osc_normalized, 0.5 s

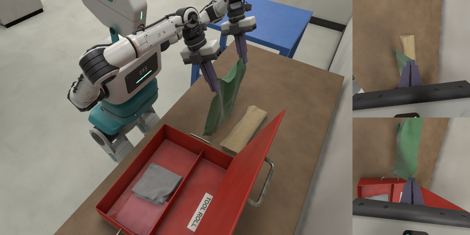R 465 28 316, 49 4 -87, 87 7 49, 2. L 473 277 287, 44 -15 -88, 89 2 45, 2. Base. Camera 711 -583 904, -36 54 -76, 82 57 1

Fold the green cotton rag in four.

[0.048, -0.021, -0.146, -0.004, 0.027, -0.155, 0.92, 0.064, 0.013, 0.012, 0.218, -0.043, 0.002, 0.99, 0.000, 0.000, 0.000]
